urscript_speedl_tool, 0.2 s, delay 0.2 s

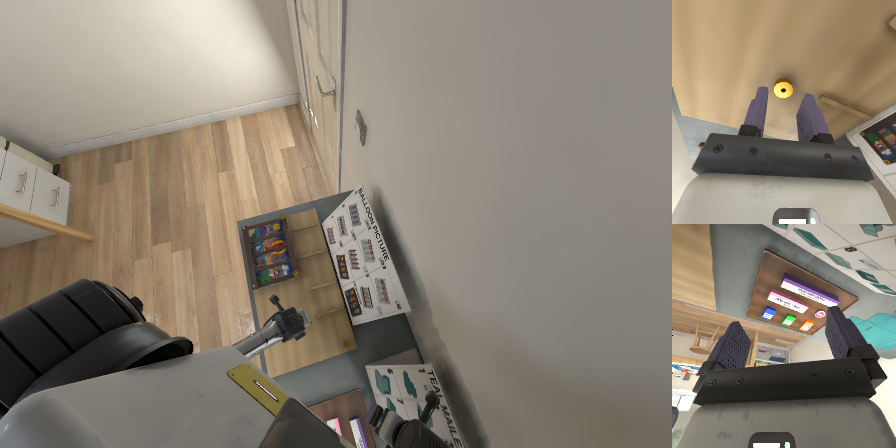R 128 719 -244, -17 98 -13, 79 6 -61, 94. L -133 918 -15, 0 100 -1, 85 0 52, 38. Base. Camera 1797, 0 93 36, 100 0 0

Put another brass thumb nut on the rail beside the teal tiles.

speedl(in_tool([0.000, 0.000, 0.000, 0.00, 0.00, 0.00]), a=5) # right
rq_move(0) # right
speedl(in_tool([0.003, -0.004, 0.030, 0.00, 0.00, 0.00]), a=5) # left
rq_move(152) # left
set_base([0.000, 0.000, 0.00])
